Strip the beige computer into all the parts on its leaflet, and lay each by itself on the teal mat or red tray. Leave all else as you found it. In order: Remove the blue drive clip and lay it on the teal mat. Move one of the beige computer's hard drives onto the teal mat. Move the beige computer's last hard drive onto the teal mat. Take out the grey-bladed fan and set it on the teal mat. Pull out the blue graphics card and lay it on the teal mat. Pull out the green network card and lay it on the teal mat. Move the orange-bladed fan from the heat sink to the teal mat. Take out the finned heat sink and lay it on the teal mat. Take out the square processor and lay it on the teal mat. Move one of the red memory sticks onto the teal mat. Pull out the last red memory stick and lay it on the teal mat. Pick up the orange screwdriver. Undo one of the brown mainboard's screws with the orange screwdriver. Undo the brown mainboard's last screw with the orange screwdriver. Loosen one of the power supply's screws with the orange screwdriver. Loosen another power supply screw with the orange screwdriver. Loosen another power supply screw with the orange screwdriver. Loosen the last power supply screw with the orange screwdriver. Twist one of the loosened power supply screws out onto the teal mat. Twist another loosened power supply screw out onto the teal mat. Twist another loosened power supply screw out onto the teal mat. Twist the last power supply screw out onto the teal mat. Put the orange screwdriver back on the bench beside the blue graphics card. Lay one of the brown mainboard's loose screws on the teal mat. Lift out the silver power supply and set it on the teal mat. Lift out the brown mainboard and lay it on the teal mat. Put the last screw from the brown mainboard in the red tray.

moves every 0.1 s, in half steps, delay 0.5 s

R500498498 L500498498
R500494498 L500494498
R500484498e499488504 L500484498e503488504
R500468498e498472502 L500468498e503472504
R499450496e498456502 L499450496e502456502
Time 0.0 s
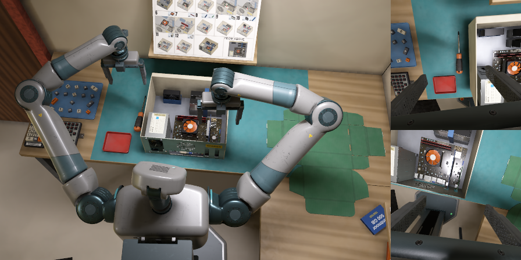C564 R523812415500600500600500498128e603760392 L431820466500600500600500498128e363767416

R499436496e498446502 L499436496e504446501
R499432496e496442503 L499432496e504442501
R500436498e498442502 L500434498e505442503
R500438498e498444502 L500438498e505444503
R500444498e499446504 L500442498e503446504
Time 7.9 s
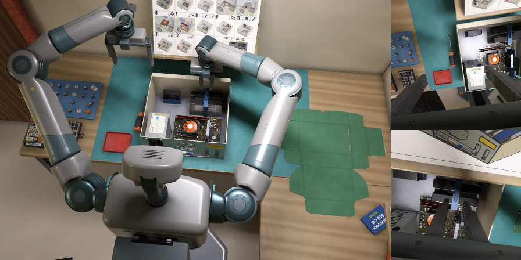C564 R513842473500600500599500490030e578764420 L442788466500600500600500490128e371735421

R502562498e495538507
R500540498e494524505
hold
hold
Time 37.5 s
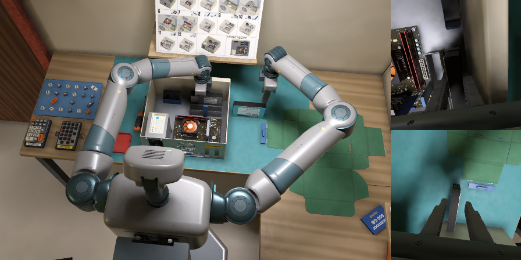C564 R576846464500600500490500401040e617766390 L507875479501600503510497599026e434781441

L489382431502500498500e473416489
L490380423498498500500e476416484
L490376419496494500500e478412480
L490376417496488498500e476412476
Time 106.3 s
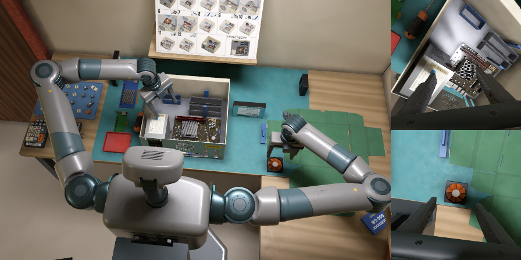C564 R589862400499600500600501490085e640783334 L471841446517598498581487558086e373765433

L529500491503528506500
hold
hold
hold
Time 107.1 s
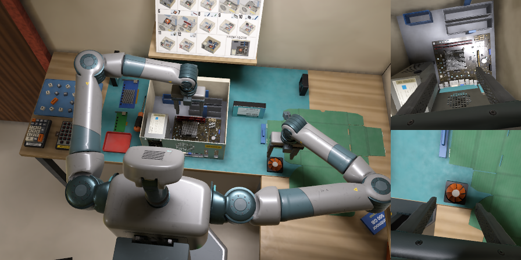C564 R589863400499600500600501490085e640782334 L494842442500600500600500490086e409762441

L496612496
L494622497500500500500e515576509
L496620496e515574507
L496604496e513566505
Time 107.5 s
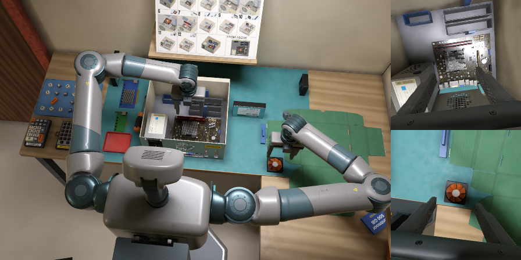C564 R589862400499600500600501490085e640782334 L494844442500600500600500490086e410763441

Re498498502 L496584496e508554501
L498566496
R498498498 L496556498
L498548498
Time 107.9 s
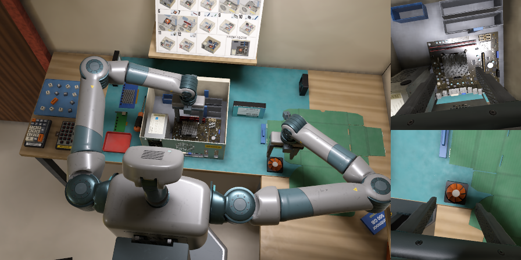C564 R589863400499600500600501490085e640782334 L493862442500600500600500490086e411773442

L498544498
L498532498
hold
hold
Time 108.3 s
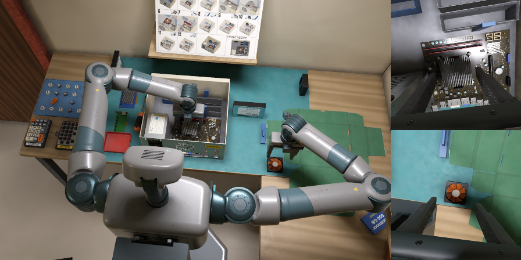C564 R589863400499600500600501490085e640782334 L493876441500600500600500490086e412782443

hold
hold
hold
hold
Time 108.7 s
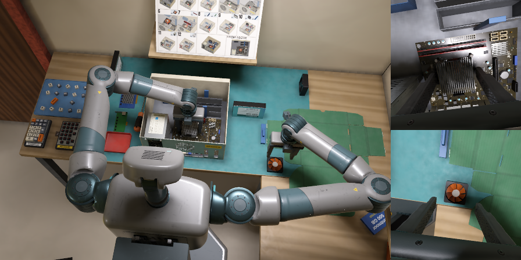C564 R589862400499600500600501490085e640782334 L493882441500600500600500490086e413787443

hold
L496498498
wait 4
L498498498500500500460
L498498498500500500460
L498498498500500500460
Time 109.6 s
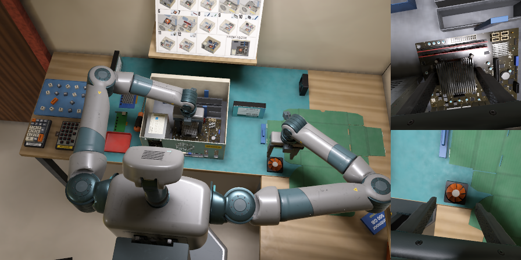C564 R589862400499600500600501490085e640782334 L493883442500600500600500490086e412787443

L496498498500500500490
L498498498500500500490
L498498498500500500490
hold
hold
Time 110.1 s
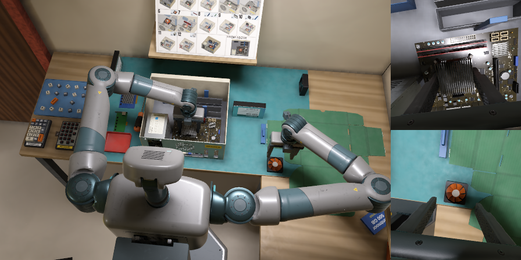C564 R589862400499600500600501490085e640782334 L493883442500600500600500490069e413787443

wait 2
L496486498
L496472498
L498450498
L498430498
L500400498
L500376498
L498360498e489412493
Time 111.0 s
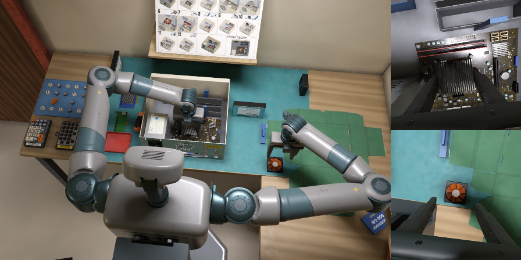C564 R589862400499600500600501490085e640782334 L493882442500600500600500490069e412787443

L496356496e491412491
L477368492e475420488
L457382490e454430486
L423402497e422440481
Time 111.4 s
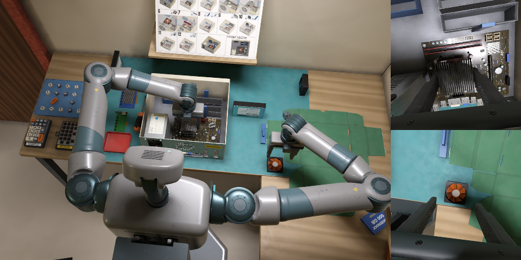C564 R589862400499600500600501490085e640782334 L493871442500600500600500490069e411782443

L394418510
L376438530
L370454549
L374470568
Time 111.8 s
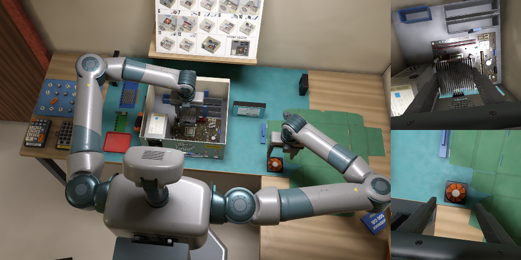C564 R589862400499600500600501490085e640782334 L492849441500600500600500490069e409768442

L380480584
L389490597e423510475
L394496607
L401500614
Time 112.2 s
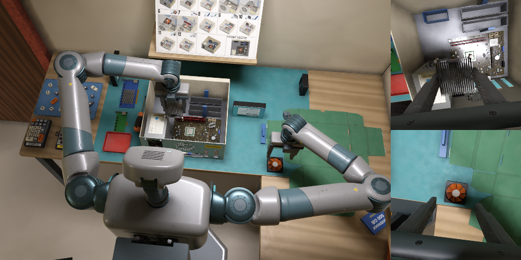C564 R589862400499600500600501490085e640782334 L476837444500600500600500490069e394760438

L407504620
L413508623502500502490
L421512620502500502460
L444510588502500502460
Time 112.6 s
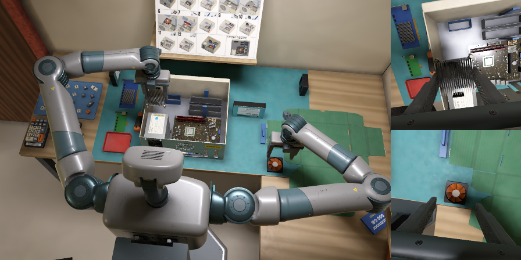C564 R589862400499600500600501490085e640782334 L458834457500600499600500490069e377761434

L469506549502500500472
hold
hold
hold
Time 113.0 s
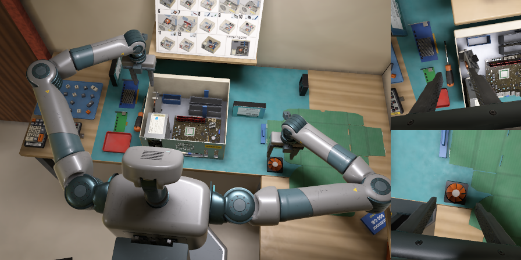C564 R589862400499600500600501490085e640782333 L444835476500600499600500490044e371763432

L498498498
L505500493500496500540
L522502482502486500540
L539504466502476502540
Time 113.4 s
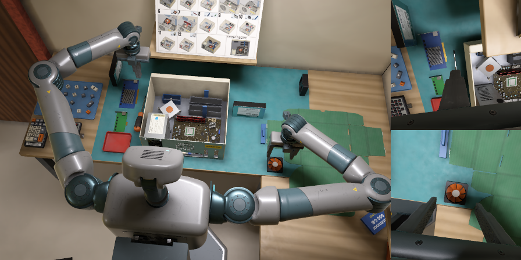C564 R589862400499600500600501490085e640782333 L438836485500600499599500490000e371766432

L549502451504464504540
L555500446506458503538
L561500450506454503500
L566504459506452501500
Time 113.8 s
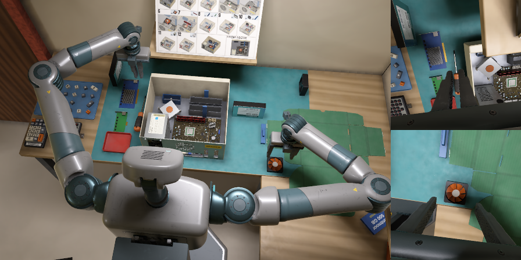C564 R589862400499600500600501490085e640782333 L439836485500600500600500491028e371766432

L569508467506450501500
L571514469508450501500
L571516469508452501500e564492518
L571520467508454499500e566494518
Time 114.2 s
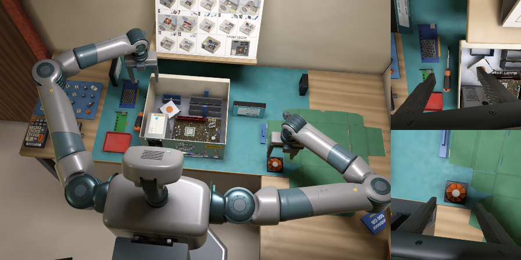C564 R589862400499600500600501490085e640782333 L447837478498600502599502510090e374765433

L567520467508458499500
L557518470506466499500
L536512480504478500500
hold
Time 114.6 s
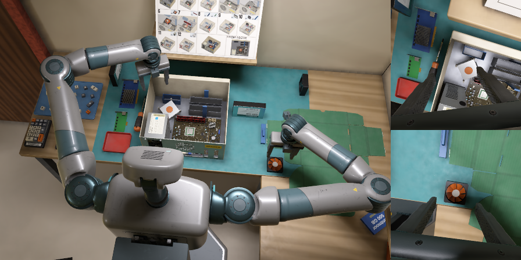C564 R589862400499600500600501490085e640782334 L458838473496600505593502536090e381763436

hold
hold
L498498496
hold
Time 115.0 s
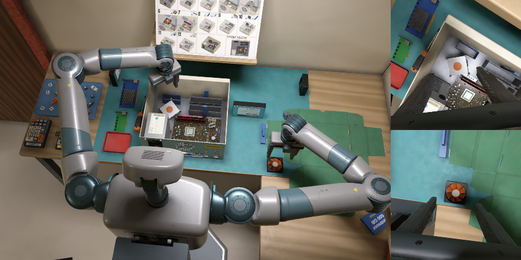C564 R589862400499600500600501490085e640782334 L469842468494599508583501556090e391762438

L498510496
L498538498
L498574498
L498604498
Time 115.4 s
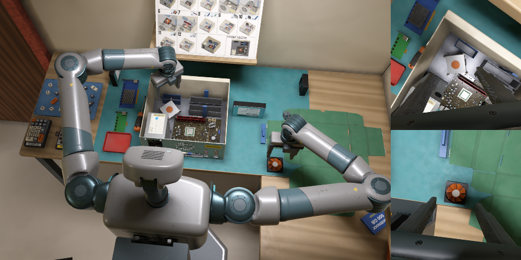C564 R589862400499600500600501490085e640782334 L470842468494599508581500558090e393762439

L500620498
L500626498502500498500
L500620498e515570509
L500598496
L498578496
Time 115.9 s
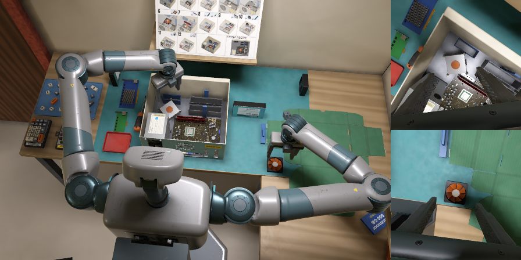C564 R589862400499600500600501490085e640782334 L470847468493599508581500558090e393765439

L498560498
L498554498
L498550498
L498544498
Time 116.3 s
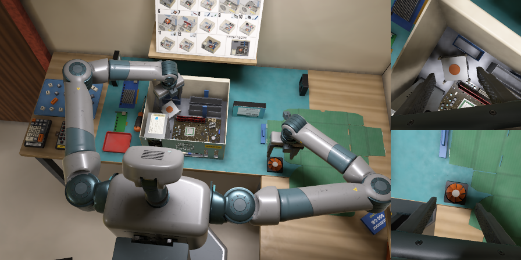C564 R589862400499600500600501490085e640782334 L470866468494599508581500559090e395776441

L498530498
hold
L498504498
hold
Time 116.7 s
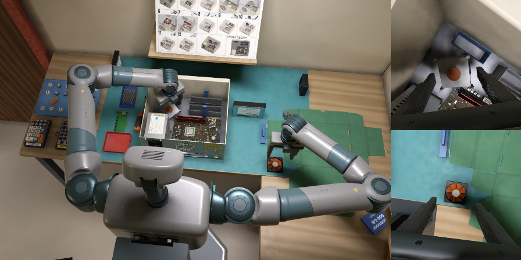C564 R589862400499600500600501490085e640782334 L470878468494599509581500559090e396783441

hold
L498498498500500500460
L498498498500500500460
L498498498500500500460
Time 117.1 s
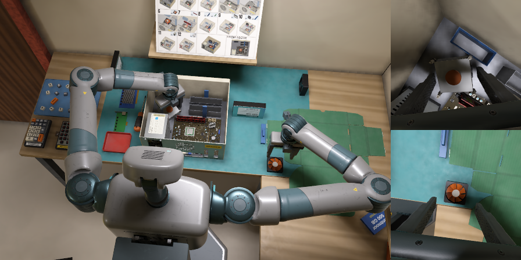C564 R589862400499600500600501490085e640782334 L470884468494599509581500558090e397787442

L498500500500500500490
L498500498500500500490
L498500498500500500490
hold
hold
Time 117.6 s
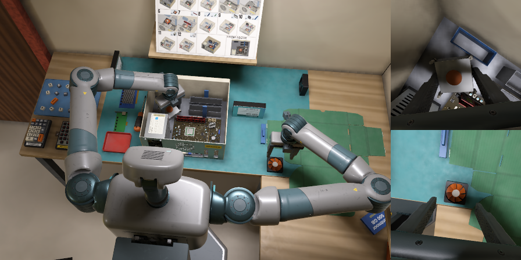C564 R589862400499600500600501490085e640782334 L470884467494599509581499559074e397787442

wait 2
L498486500
L498470500
L498440500498502500500
L498414498498506500490
L498384500498514500490
L498362498496524500490
L498348496496532500490
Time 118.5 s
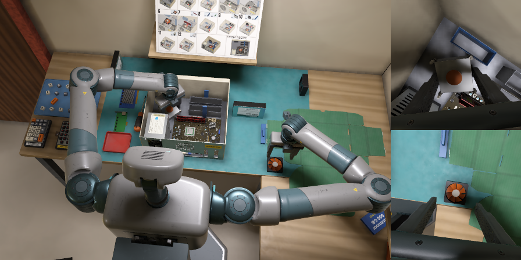C564 R589862400499600500600501490085e640782334 L470884467494599509581499558074e397787442

L495344494494538499500e485414487
L479352494494540499500
L457366494494540499500
L424390499494540499500
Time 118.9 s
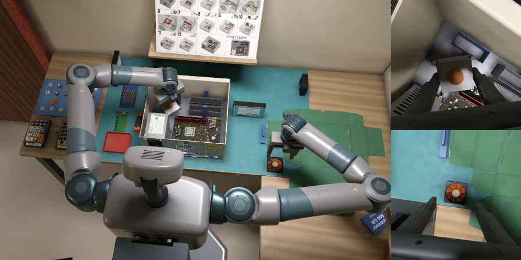C564 R589862400499600500600501490085e640782334 L470873468494600508583500556070e395780441

L394412510494540499500
L374438530494540499500
L368460551494540499500
L375476574494540499500e437508476
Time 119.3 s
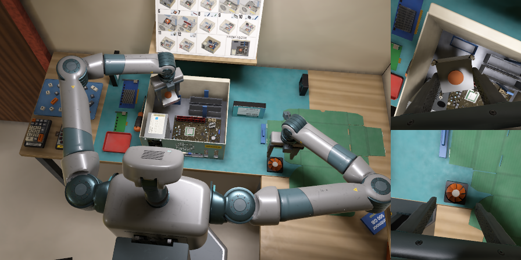C564 R589862400499600500600501490085e640782333 L470849467496600506592501540069e392767439

L384488594494540499500
L400496610496534498500
L411502621498526498500
L426508630500516500500
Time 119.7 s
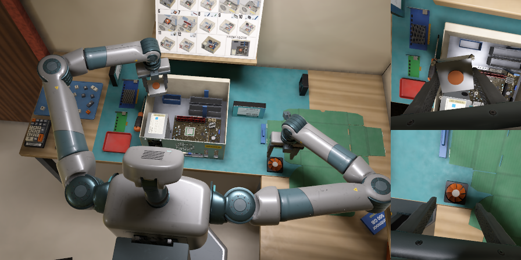C564 R589862400499600500600501490085e640782334 L456834469498600504598501518069e378761434

L437512635
L450516625
L460516608
L475512573
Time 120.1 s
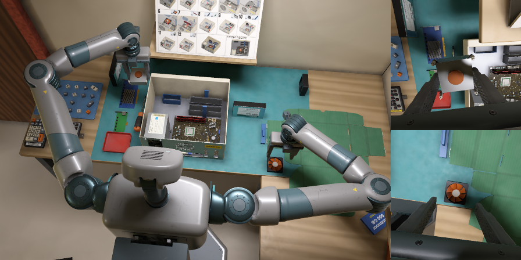C564 R589862400499600500600501490085e640782333 L438831483500600500600500497069e369763431

hold
hold
L498498502
hold
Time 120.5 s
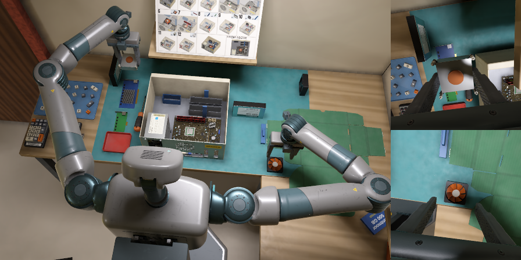C564 R589862400499600500600501490085e640782333 L427833503501600498600499490069e376767435

hold
B501500500
B508500500
B520501500
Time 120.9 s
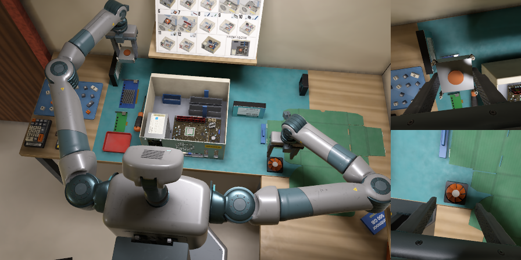C564 R589862400499600500600501490085e640782333 L424835513500600499600500490069e383769437

B531502500
B537502500
B536502500
B529501500
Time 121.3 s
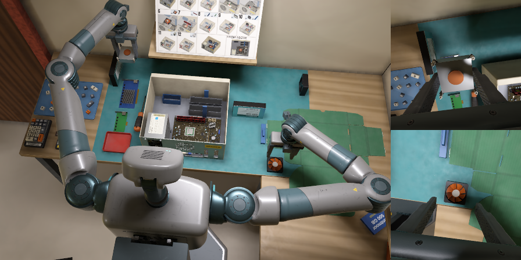C564 R589862400499600500600501490085e640782333 L424835513500600500600500490069e383769438

B516501500
hold
hold
hold
